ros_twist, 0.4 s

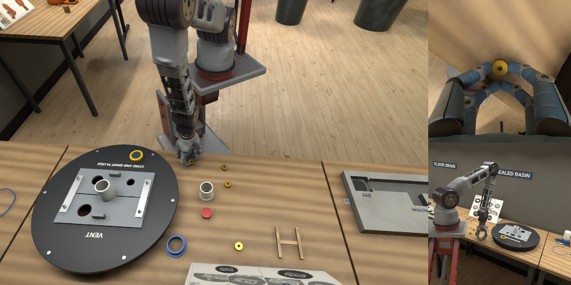R 395 -251 15, 1 0 -100, 19 -98 0, 23, tips 18 -19 147, 18 20 146, -18 9 143, -18 -7 143. Base. Camera 968 -509 836, -55 36 -75, 52 85 3

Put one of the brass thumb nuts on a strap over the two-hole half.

twist: {linear: {x: -0.003, y: -0.021, z: 0.051}, angular: {x: 0.01, y: 0.01, z: 0.21}}
gripper: {position: 0.008}
thumb: {thumb_x: 0.000, thumb_y: 0.000, thumb_z: 0.000}
index: {index_x: 0.000, index_y: 0.003, index_z: 0.000}
middle: {middle_x: 0.000, middle_y: 0.003, middle_z: 0.001}
ring: {ring_x: 0.000, ring_y: -0.003, ring_z: 0.001}
cmd_vel: {linear: {x: 0.000, y: 0.000}, angular: {z: 0.000}}
